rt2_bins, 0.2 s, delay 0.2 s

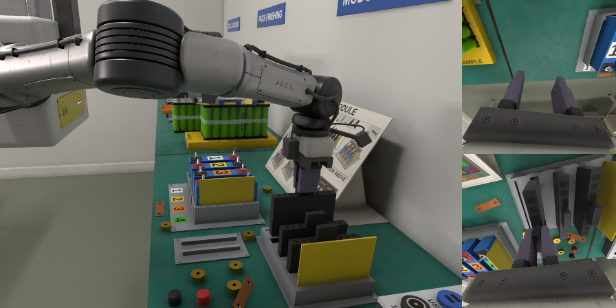R 605 -334 905, 0 0 -100, 5 -100 0, 11. L 460 200 989, 0 0 -100, -20 -98 0, 46. Base. Camera 367 -904 1164, 15 94 -32, 99 -15 2

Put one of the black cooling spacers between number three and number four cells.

0 106 158 148 128 128 128 238 128 128 128 128 128 128 130 128 128 128
